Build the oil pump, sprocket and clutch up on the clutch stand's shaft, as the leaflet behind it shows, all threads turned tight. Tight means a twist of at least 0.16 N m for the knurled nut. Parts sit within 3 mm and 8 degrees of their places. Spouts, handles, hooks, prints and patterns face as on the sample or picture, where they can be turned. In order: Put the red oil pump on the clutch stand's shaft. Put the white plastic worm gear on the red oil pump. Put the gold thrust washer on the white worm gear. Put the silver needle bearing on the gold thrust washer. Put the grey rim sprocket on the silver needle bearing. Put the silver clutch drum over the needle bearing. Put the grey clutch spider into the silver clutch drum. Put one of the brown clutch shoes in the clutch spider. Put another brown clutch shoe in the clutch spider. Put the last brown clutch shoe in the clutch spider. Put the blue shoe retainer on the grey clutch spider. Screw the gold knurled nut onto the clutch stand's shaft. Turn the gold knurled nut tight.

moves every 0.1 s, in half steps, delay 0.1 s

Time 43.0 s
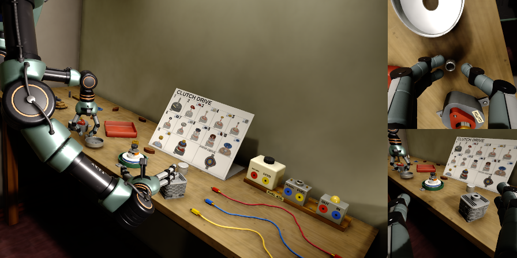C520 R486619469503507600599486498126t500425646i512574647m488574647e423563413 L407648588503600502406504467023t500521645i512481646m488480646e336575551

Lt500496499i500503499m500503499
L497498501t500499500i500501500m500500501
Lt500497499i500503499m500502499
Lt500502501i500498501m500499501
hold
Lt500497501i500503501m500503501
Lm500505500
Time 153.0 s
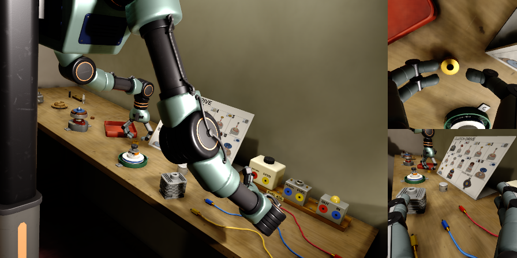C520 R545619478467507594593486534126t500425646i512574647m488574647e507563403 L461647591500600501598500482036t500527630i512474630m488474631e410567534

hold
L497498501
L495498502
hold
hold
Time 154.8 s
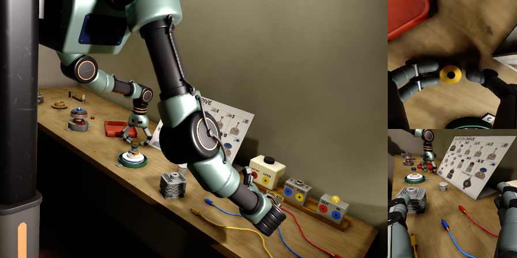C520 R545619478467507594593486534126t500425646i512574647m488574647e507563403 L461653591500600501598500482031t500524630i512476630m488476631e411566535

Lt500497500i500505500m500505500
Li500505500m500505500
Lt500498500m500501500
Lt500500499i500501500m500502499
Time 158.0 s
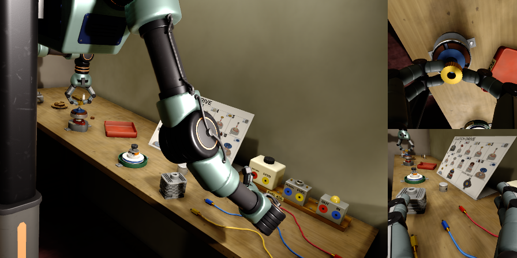C520 R545619478467507594593486534126t500425646i512574647m488574647e507563403 L391625613500600500588500548020t500520629i512482631m488482631e347553548

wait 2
L501498496
hold
Lt500490496i500511493m500512493
hold
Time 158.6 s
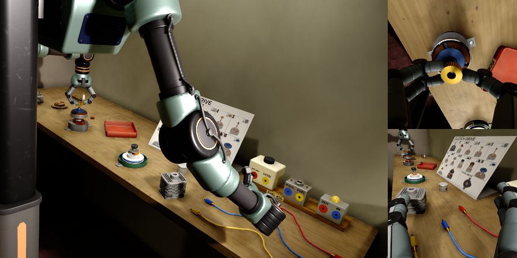C520 R545619478467507594593486534126t500425646i512574647m488574647e507563403 L391625613500600500588500548020t500520629i512482631m488482631e347553548

hold
L498498499500476500500
L498498499500456500500
L499498497500464500500
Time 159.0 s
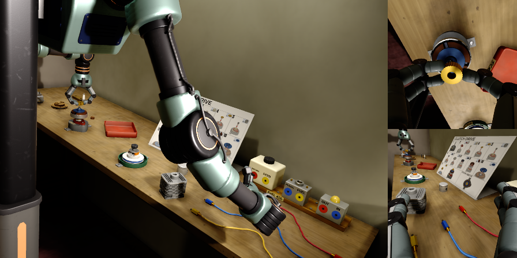C520 R545619478467507594593486534126t500425646i512574647m488574647e507563403 L391625613499600500582500557020t500520629i512482630m488482631e347553548

L499498497
hold
hold
L496500499
L494502498
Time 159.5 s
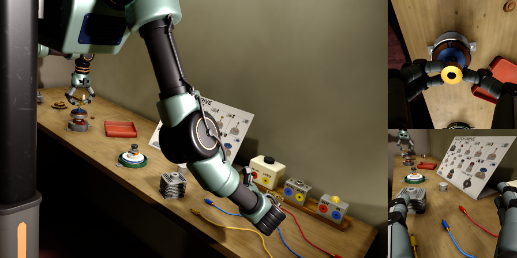C520 R545619478467507594593486534126t500425646i512574647m488574647e507563403 L391625613499600500575500566020t500520629i512482630m488482631e347553548

L496504499
L498506499
L499506497
L499506497
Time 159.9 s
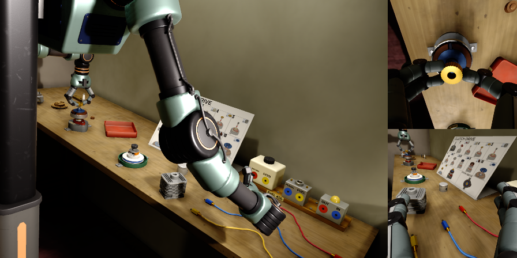C520 R545619478467507594593486534126t500425646i512574647m488574647e507563403 L391627613500600500575500566020t500520629i512482630m488482631e348554548

L499506497
L498506499
hold
hold
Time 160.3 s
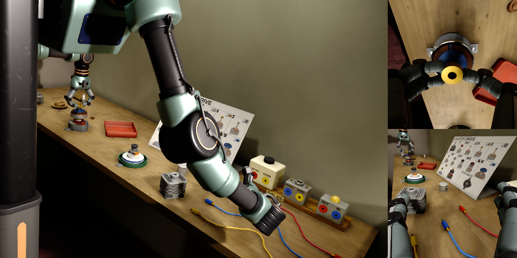C520 R545619478467507594593486534126t500425646i512574647m488574647e507563403 L391628613499600500575500566020t500520629i512482629m488483630e348555547

hold
L498502499500542500500
L498502499500586500500
L498502499500608500500
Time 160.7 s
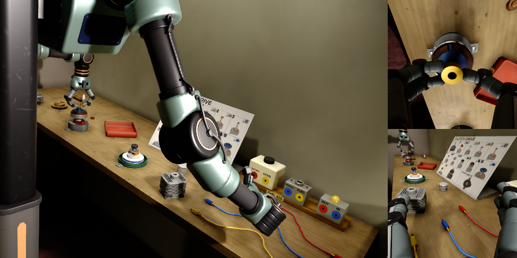C520 R545619478467507594593486534126t500425646i512574647m488574647e508563403 L391628613499600500586501550020t500520629i512482629m488483630e348555547

L498502499498610499500
L498502499498612499500
L500502500498608499500
L499502502500610500500
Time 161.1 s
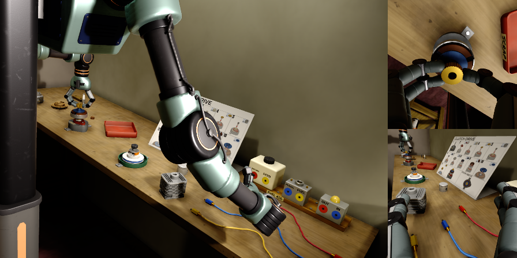C520 R545619478467507594593486534126t500425646i512574647m488574647e508563403 L391628613499600500596501473020t500520629i512482629m488484630e349555547

L499502502500610500500
L499500502500610500500
L499500502498610499500
L499502502498610499500
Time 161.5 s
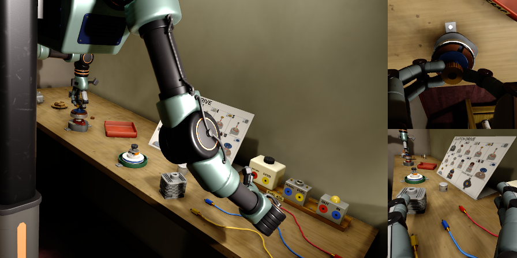C520 R545619478467507594593486534126t500425646i512574647m488574647e508563403 L391628613499600501549501413020t500520629i512482629m488484630e348555547

L500500500500608500500
L500500500500610500500
L502500501500610500500
L502500501500610500500
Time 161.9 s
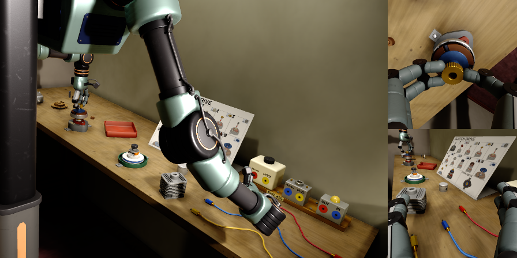C520 R545619478467507594593486534126t500425646i512574647m488574647e508563403 L391628613500600500474500403020t500521629i512483629m488484630e348555547

L502500501500610500500
L500500500500612500500
L500500500500610500500
L500500500500610500500
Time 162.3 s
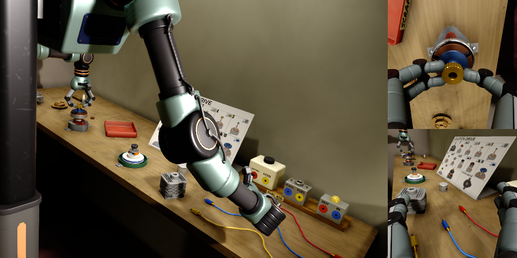C520 R545619478467507594593486534126t500425646i512574647m488574647e508563403 L391628613500600500413500451020t500521629i512483629m488484630e348555547

L500500500500608500500
L500500500500610500500
L501500498502610501500
L501500498502610501500
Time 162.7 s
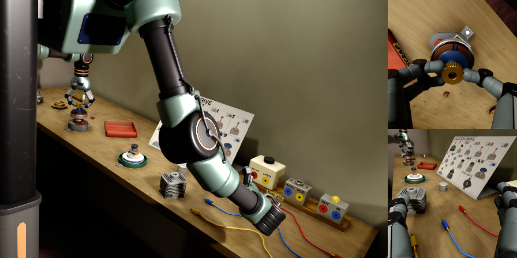C520 R545619478467507594593486534126t500425646i512574647m488574647e508563403 L391628613500600500404500527020t500521629i512482629m488484630e348555547

L500500500500610500500
L500500500499610502500
L500500500500608500500
L500500500500610500500
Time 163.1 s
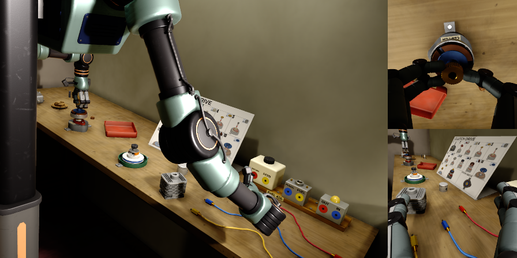C520 R545619478467507594593486534126t500425646i512574647m488574647e508563403 L391628613499600500451499587020t500521629i512482629m488484630e348555547

L500502500500610500500
L500500500500608500500
L500500500500600500500
L500494500500566500500
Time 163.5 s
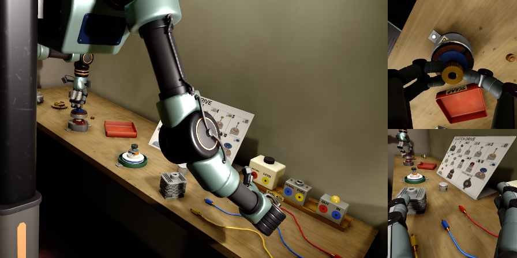C520 R545619478467507594593486534126t500425646i512574647m488574647e508563403 L391628613500600500528500596020t500521629i512482629m488484630e348555547

L501490498
L501488498500506500500
hold
L499490497
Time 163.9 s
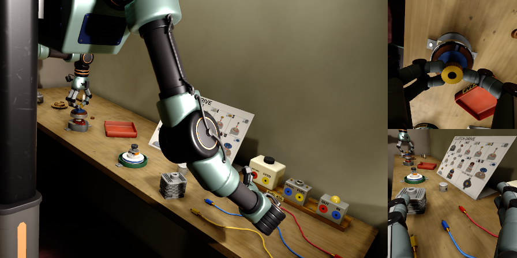C520 R545619479467507594593486534126t500425646i512574647m488574647e507563403 L391628613499600500546500589020t500520629i512482630m488484631e348555547

hold
L499490497500498500500t500491496i500509496m500508495
L501490498500496500500t500497499i500503499m500503499
L501492498500494500500t500501500i500499500m500499500
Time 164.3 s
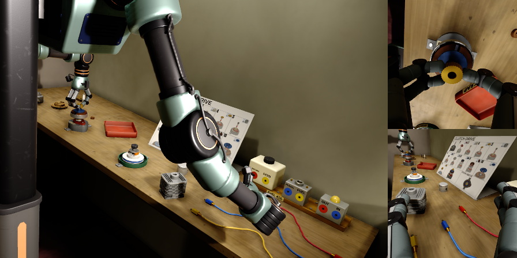C520 R545619479467507594593486534126t500425646i512574647m488574647e507563403 L391628613499600500545500589021t500520630i512482630m488483631e348554547

L500498500500494500500t500502500i500498500m500498500
L500504500500486500500t500503499i500496499m500497499
L500504500500452500500t500503499
L498502499501416498500
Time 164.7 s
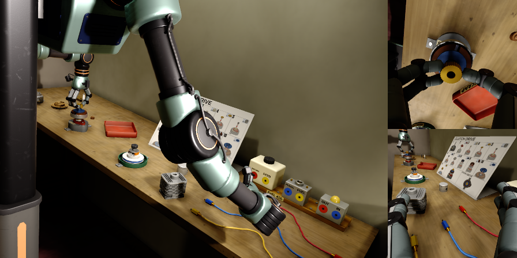C520 R545619478467507594593486534126t500425646i512574647m488574647e507563403 L391628613499600501537500593026t500523630i512479630m488480631e349555548

L498502499501396498500m500499499
L497500497500394500500
L497498497500390500500
L499498497500390500500
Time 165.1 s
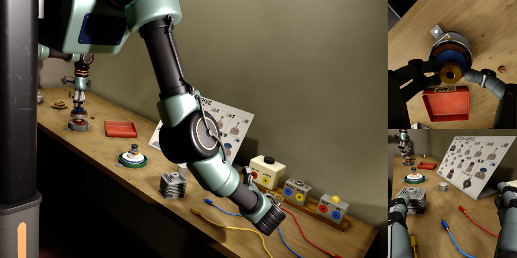C520 R545619479467507594593486534126t500425646i512574647m488574647e507563403 L391628614500600500464499593029t500525629i512477630m488478630e348555547

L499498497500394500500m500499500
L499498497501394498500i500500501
L497498497501392498500
L497500497500390500500t500499500
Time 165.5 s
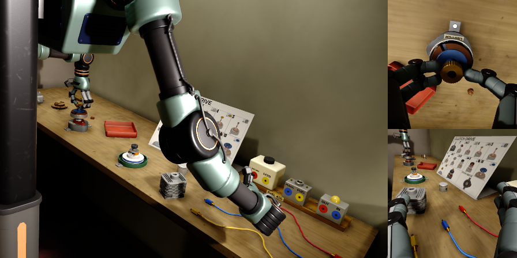C520 R545619478467507594593486534126t500425646i512574647m488574647e507563403 L391628613500600500409500541030t500525629i512477630m488478630e348555547

L499498497500392500500
L501498498500390500500
L499498497500392500500
L499498496500390500500
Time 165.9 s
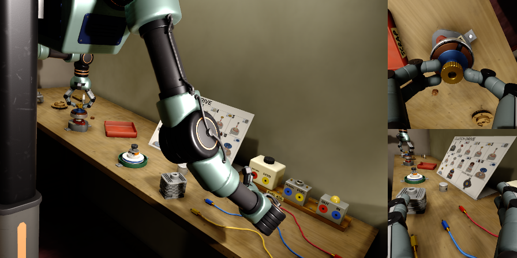C520 R545619478467507594593486534126t500425646i512574647m488574647e507563403 L390628613500600500407500464029t500524629i512477631m488478630e348555547

L499498496503392499500
L499498497503392499500
L500498500500390500500
L500498500500392500500
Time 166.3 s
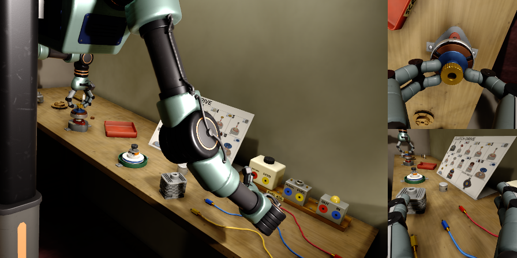C520 R545619478467507594593486534126t500425646i512574647m488574647e507563403 L390628613500600501459500409029t500524629i512477631m488478630e348555547

L501498498500392500500
L501498498501392498500
L501498498501392498500
L499498497500392500500
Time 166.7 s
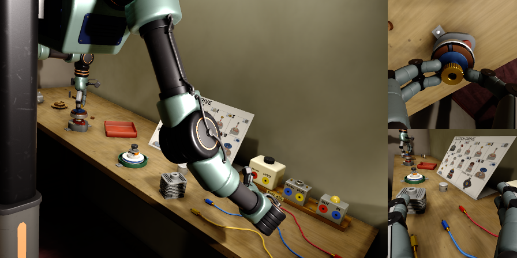C520 R545619478467507594593486534126t500425646i512574647m488574647e507563403 L391628613500600500536500407029t500524629i512477631m488478630e348555547

L499498497500392500500
L500498500502392501500
L500498500502390501500
L500498500501392498500
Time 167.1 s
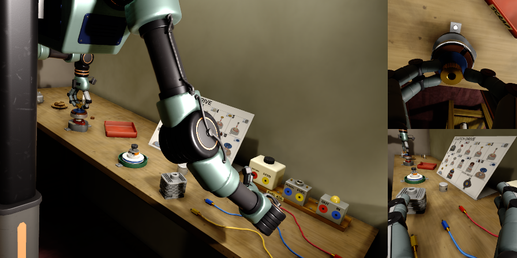C520 R545619478467507594593486534126t500425646i512574647m488574647e507563403 L391628613499600500592501460029t500524629i512477631m488478630e349555547

L499498497501392498500
L498500499500392500500
L498498499500392500500
L498498499500400500500
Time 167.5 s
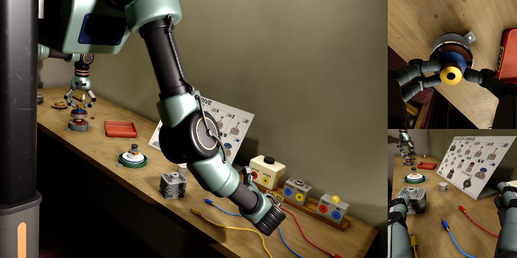C520 R545619478467507594593486534126t500425646i512574647m488574647e507563403 L391629613500600500593500536029t500524629i512477631m488478630e349555547

L499498497500436500500
L499498497500476500500
hold
hold
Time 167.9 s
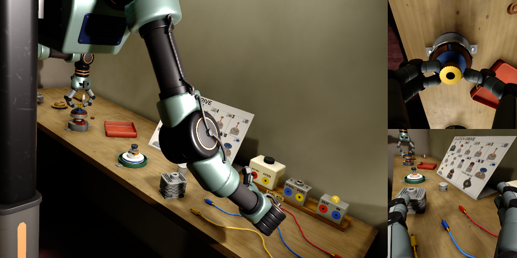C520 R545619478467507594593486534126t500425646i512574647m488574647e507563403 L391628613500600500573500569029t500524629i512477631m488478630e349555547

L498498499500504500500t500496500i500504500m500504500
L498498499500506500500t500495500i500505500m500505500
L500498500500506500500i500505500
L501498498500506500500t500502500i500502500m500499500
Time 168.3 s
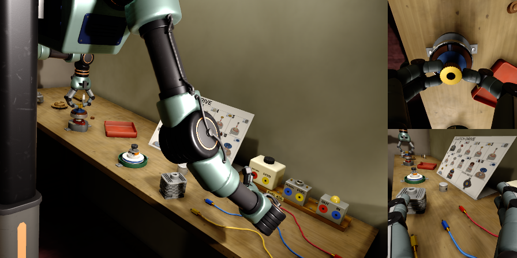C520 R545619478467507594593486534126t500425646i512574647m488574647e507563403 L391628613499600500575500566023t500521629i512481631m488480631e349555548

L501500498500508500500t500499499i500502499m500502499
L499500497500514500500t500496498i500504498m500505498
L500498500500548500500
L500498500500584500500t500495498i500505498
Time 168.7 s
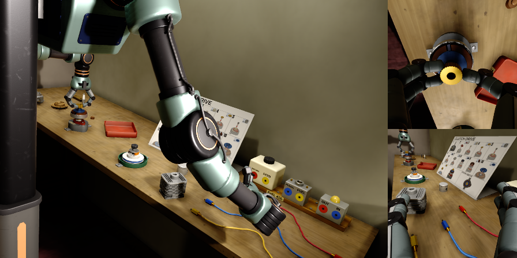C520 R545619478467507594593486534126t500425646i512574647m488574647e508563403 L391628613499600500585501553022t500520629i512481631m488481630e349555547

L501498498500602500500i500505498m500504499
L499498497500608500500t500495498i500506498m500505498
L499498497500610500500m500506498
L498498499500610500500t500494498i500506498
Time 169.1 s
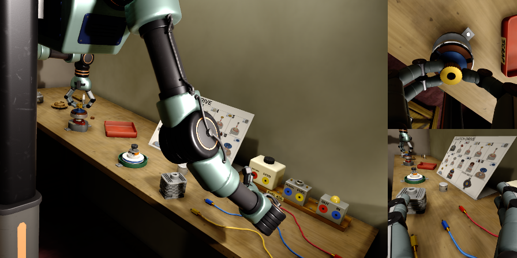C520 R545619478467507594593486534126t500425646i512574647m488574647e508563403 L391629613499600500598501480021t500520629i512482630m488481630e349555547

L498498499500610500500
L498498499500608500500t500493497m500506498
L498498499500610500500i500506497
L498498499500608500500
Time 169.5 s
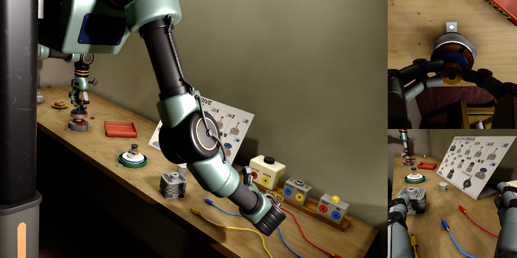C520 R545619478467507594593486534126t500425646i512574647m488574647e507563403 L391629613500600501555501416021t500520629i512482631m488482630e348555547

L498498499500608500500
L498498499500608500500
L498498499500608500500
L498498499499606502500
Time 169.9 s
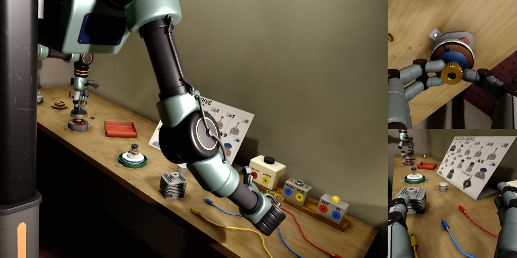C520 R545619478467507594593486534126t500425646i512574647m488574647e508563403 L391629613500600501481501402021t500520629i512482630m488482630e348555547

L500498500499608502500
L500498500500610500500
L499498502498610499500
L499498502500608500500
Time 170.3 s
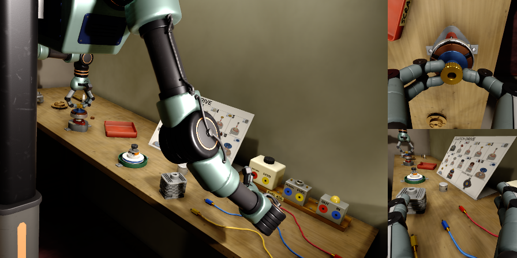C520 R545619478467507594593486534126t500425646i512574647m488574647e508563403 L390629613500600500417500444021t500520629i512482630m488482630e348555547

L500498500500608500500
L500498500500606500500
L499498502500608500500
L500498500500608500500
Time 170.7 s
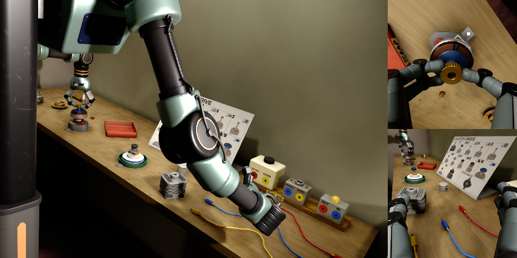C520 R545619478467507594593486534126t500425646i512574647m488574647e508563403 L390629613500600500402500519021t500520629i512482630m488482630e348555547

L500498500500608500500
L500498500499608502500
L500498500499608502500
L500500500500606500500
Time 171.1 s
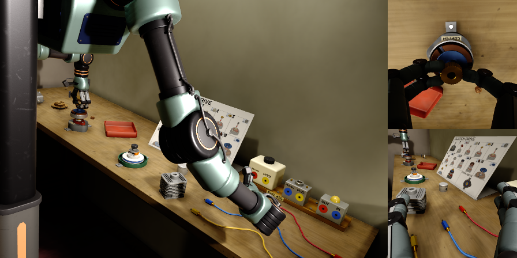C520 R545619478467507594593486534126t500425646i512574647m488574647e508563403 L390629613499600500443500582021t500520629i512482630m488482630e349555547

L500500500500610500500
L500498500500608500500
L500498500500610500500
L500498500500600500500
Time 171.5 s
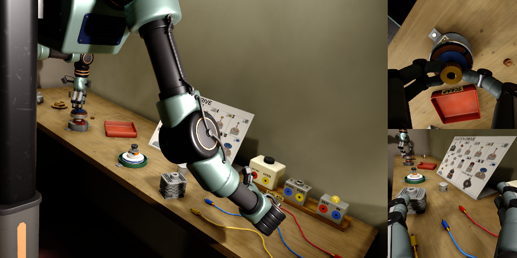C520 R545619478467507594593486534126t500425646i512574647m488574647e508563403 L391629613500600500518500598020t500520629i512482630m488482631e349555547

L500498500500566500500
hold
hold
hold
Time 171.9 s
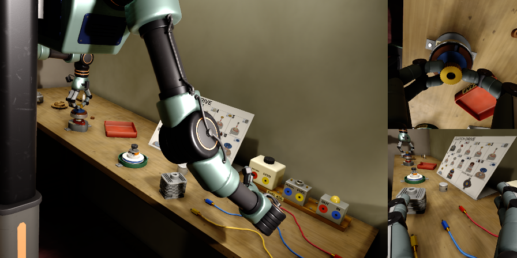C520 R545619478467507594593486534126t500425646i512574647m488574647e508563403 L391629613500600500546500589020t500519629i512482630m488482631e349555547

L500498500500496500500t500496498i500503499m500504498
L500498500500494500500t500501500i500501500m500501500
L500498500500492500500t500502500i500499500m500499500
L499500497500486500500t500503500i500498500m500498500
L499500497500450500500t500503500i500497500m500497500
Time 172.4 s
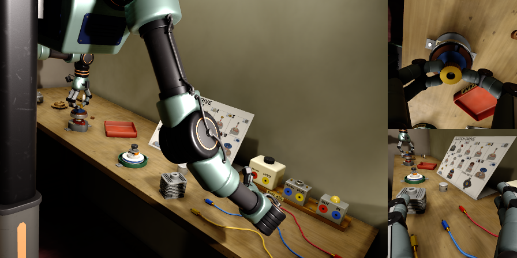C520 R545619478467507594593486534126t500425646i512574647m488574647e508563403 L391629613500600500543500590024t500521629i512480631m488480631e349555547

L499500497500414500500
L499498497500394500500
L499498497500390500500i500499499
L497498497500392500500
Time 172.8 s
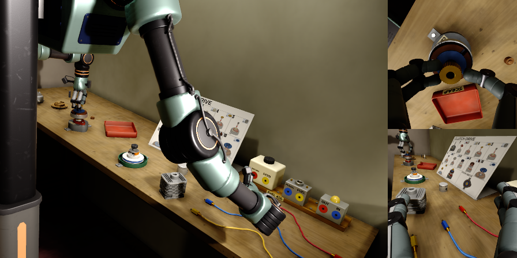C520 R545619479467507594593486534126t500425646i512574647m488574647e507563403 L391629614500600500483500599029t500523629i512478631m488478631e349555547

L497498497501392498500
L496498499501392498500
L496498499500390500500
L499498497500390500500
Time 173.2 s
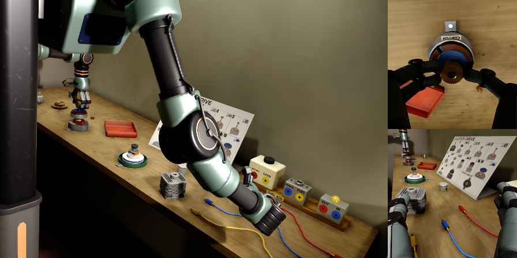C520 R545619478467507594593486534126t500425646i512574647m488574647e507563403 L390629613500600500418500558029t500524629i512477630m488477631e348555547

L499500497500392500500
L499500497500392500500
L499498497500392500500
L499498497500390500500
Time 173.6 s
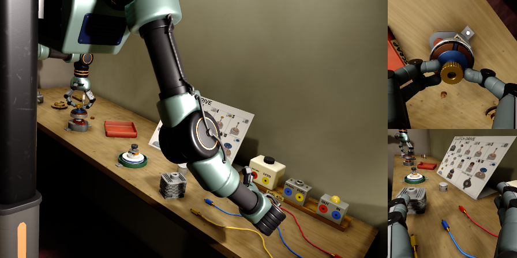C520 R545619478467507594593486534126t500425646i512574647m488574647e507563403 L390629613500600500401500483029t500524629i512477630m488477631e348555547

L499498497500390500500
L501498498502392501500
L501498498502390501500
L501498496501390498500
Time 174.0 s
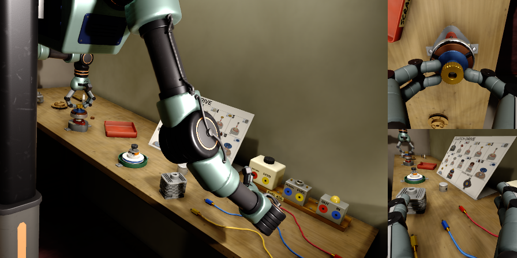C520 R545619478467507594593486534126t500425646i512574647m488574647e507563403 L391629613499600500443500418029t500524629i512477630m488477631e349555547

L499498497501394498500
L499498497500392500500
L500498500500390500500
L501498498500392500500
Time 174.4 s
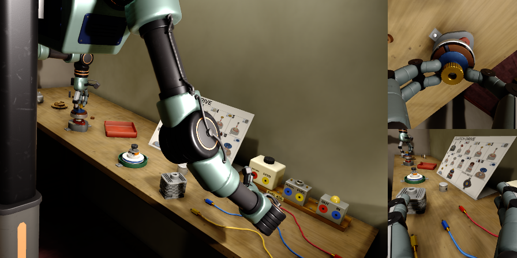C520 R545619478467507594593486534126t500425646i512574647m488574647e507563403 L391629613500600500518500402029t500524629i512477630m488477631e349555547

L501498498500392500500
L501498498502392501500
L498498499503390499500
L498498499501392498500
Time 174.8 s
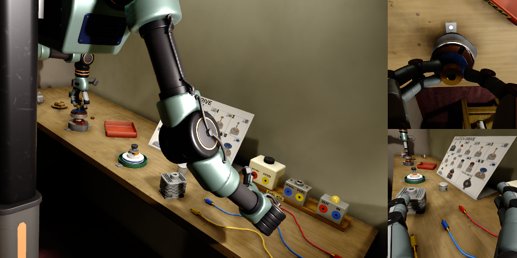C520 R545619478467507594593486534126t500425646i512574647m488574647e507563403 L391629613499600500583501444029t500524629i512477630m488477631e349555547

L498498499500394500500
L500498500500392500500
L500500500500390500500
L498498499500392500500
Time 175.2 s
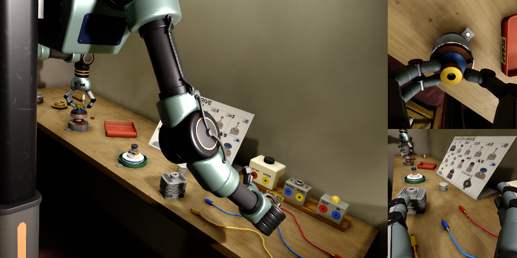C520 R545619478467507594593486534126t500425646i512574647m488574647e507563403 L391629613500600500598500518029t500524629i512477630m488477631e349555547

L499498497500398500500
L499498497502436501500
hold
L498498499500496500500
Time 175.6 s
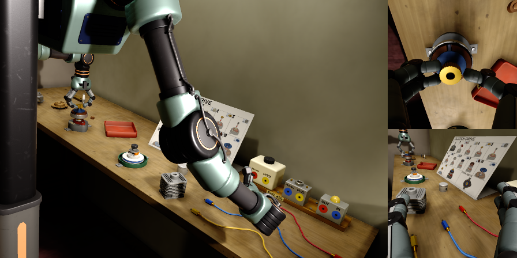C520 R545619478467507594593486534126t500425646i512574647m488574647e507563403 L391629613499600500572500569029t500524629i512477630m488477631e349555547

L498498499
Lt500495500i500504500m500505499
L499498497501504498500i500510500
L499498497501506498500t500495500i500504500m500506499
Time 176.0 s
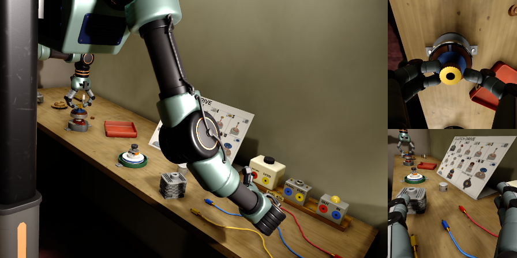C520 R545619478467507594593486534126t500425646i512574647m488574647e507563403 L391629613499600500572500570026t500522629i512479630m488479631e349555547

L498498499500508500500t500501500i500499500m500501500
L500498500500508500500t500497498i500501499m500502499
L500498500500506500500t500495496i500504497m500504497
L501498498500514500500t500497498i500503498m500503498
